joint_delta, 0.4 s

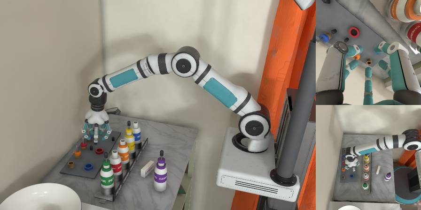R joints -1 48 72 0 55 -76, 744 18 153, 9 1 -100, 22 98 3, 52, tips 0 -33 146, 32 -11 147, 20 28 146, -20 27 146, -32 -11 147. Torso joints 757. Base. Camera 139 1166 995, 23 -85 -46, -96 -28 4

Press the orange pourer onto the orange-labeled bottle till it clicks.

R497660266497533536501t500500500i501500500m500500500r500500500l499500500 B500500500
